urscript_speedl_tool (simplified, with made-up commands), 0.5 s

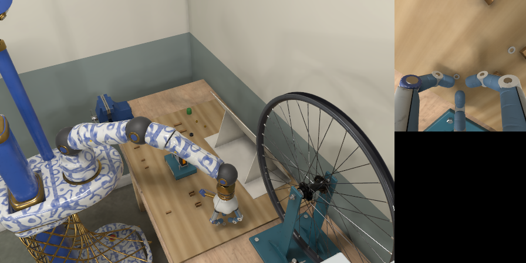R 58 1105 750, -1 100 0, 81 1 59, 21, tips 0 -19 132, 16 9 133, -17 9 133. Base. Camera 1140, -3 66 75, 100 4 0

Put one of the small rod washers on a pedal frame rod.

speedl(in_tool([-0.004, -0.009, 0.022, 0.00, 0.00, 0.00]), a=5)
rq_move(216)
set_thumb([0.000, 0.000, 0.000])
set_index([0.000, 0.000, 0.000])
set_middle([0.000, 0.000, 0.000])
set_base([0.000, 0.000, 0.000])
